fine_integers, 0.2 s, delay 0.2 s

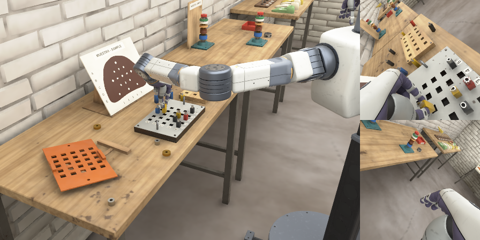R 398 -340 327, 0 0 -100, 88 -48 0, 96, tips 15 -12 123, 21 106 124, 4 106 125, -13 107 122, -28 104 102. L 446 571 74, 0 0 -100, -61 80 0, 3, tips 15 -34 125, 16 -58 126, 7 -45 63, -10 -43 56, -22 -42 51. Base. Camera -732 1107 726, 77 -40 -49, -46 -89 0
39815,-34042,32744,26971,16075,29,9600,1494,-1203,12307,2111,10565,12424,395,10633,12532,-1254,10668,12163,-2815,10436,10223,44577,57079,7393,-10037,29723,-36,278,1533,-3400,12466,1617,-5811,12627,677,-4545,6286,-1044,-4310,5573,-2194,-4157,5100,0,0,0

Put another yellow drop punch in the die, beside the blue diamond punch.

39763,-34040,32751,26971,16074,33,9600,1492,-1200,12307,2113,10562,12425,393,10631,12533,-1256,10666,12164,-2815,10434,10224,44526,57006,6533,-10336,29481,-493,0,1686,-4408,12164,1772,-4693,12296,676,-4459,6323,-1068,-4344,5552,-2151,-4152,5096,13,8,2
